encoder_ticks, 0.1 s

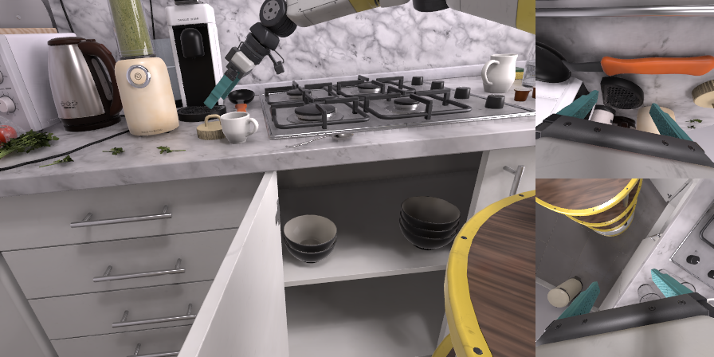R joints -32 20 0 94 -8 71 35, 508 73 1122, 0 0 -100, 0 100 0, 110. L joints 39 68 -78 64 43 40 34, 216 939 963, -38 60 -71, -85 -53 0, 110. Camera -340 251 1117, 66 62 -43, 66 -75 -7
1678,2273,2047,3121,1955,2856,2450,110,2493,2820,1162,2774,2535,2505,2437,110

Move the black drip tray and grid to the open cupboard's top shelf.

1678,2273,2047,3121,1955,2856,2450,110,2530,2875,1118,2662,2519,2605,2578,110
